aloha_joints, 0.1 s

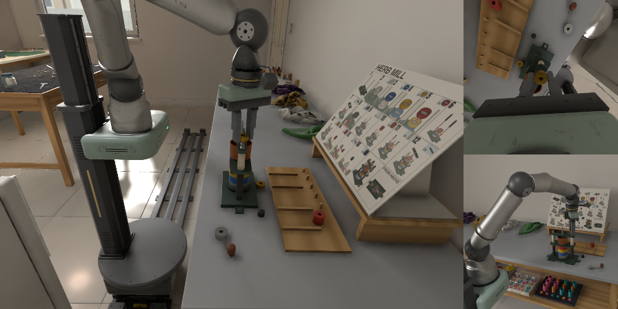R joints 82 37 60 95 -33 68 -136, 435 -341 1000, 0 0 -100, -86 -52 0, 27. Torso joints 484. Base. Camera 398 -891 1240, 2 88 -47, 100 -1 3
[1.433, 0.640, 1.040, 1.656, -0.583, 1.194, -2.368, 0.24, 0.484, 0.000, 0.000, 0.000]

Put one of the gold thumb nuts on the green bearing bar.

[1.430, 0.647, 1.033, 1.665, -0.590, 1.181, -2.364, 0.17, 0.484, 0.000, 0.000, 0.000]
